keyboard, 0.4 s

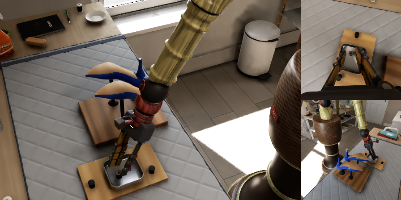R -89 920 649, -37 87 -33, -65 1 76, 35. Camera 988, 0 70 72, 100 -1 0

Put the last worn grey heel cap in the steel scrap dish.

> d20 r73 w42 e4
